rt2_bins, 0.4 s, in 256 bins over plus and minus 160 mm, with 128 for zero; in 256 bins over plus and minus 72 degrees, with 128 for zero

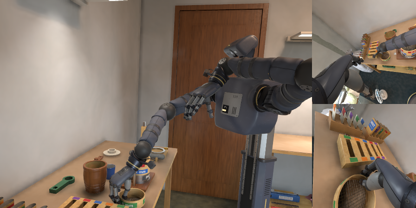R 677 37 25, 1 0 -100, 99 14 1, 0, tips 15 37 124, 23 53 126, 6 52 126, -10 40 66, -21 39 59. L 401 144 382, 0 0 -100, -100 0 0, 96, tips 15 12 123, 21 -106 124, 4 -106 125, -13 -107 122, -28 -104 102. Base. Camera 914 846 528, -42 -90 -12, -91 42 4

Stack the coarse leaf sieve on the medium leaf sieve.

0 127 128 137 128 128 128 254 131 153 116 126 118 122 127 116 121 128 128 126 128 128 126 128 128 128 128 128 128 0 128 128 128 128 128 128 128 128 128 128 128 128 128 128 128 128 128 128
